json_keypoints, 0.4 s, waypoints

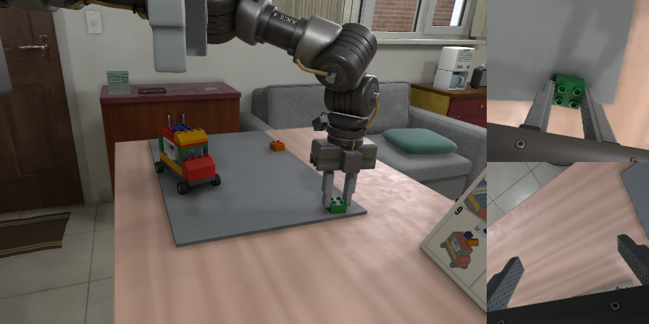R 457 -74 1162, 0 0 -100, 0 100 0, 110. L 691 229 861, 1 0 -100, 99 16 0, 31. Base. Camera 510 -375 1184, -1 92 -38, 100 2 2
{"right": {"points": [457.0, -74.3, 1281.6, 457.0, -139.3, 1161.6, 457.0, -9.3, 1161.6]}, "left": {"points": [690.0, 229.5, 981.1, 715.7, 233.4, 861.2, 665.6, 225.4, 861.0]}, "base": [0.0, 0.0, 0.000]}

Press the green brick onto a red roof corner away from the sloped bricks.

{"right": {"points": [456.7, -74.4, 1281.5, 456.7, -139.4, 1161.5, 456.7, -9.4, 1161.6]}, "left": {"points": [685.4, 231.9, 989.5, 705.4, 234.9, 869.6, 666.7, 228.7, 869.4]}, "base": [-0.1, 0.0, 0.000]}
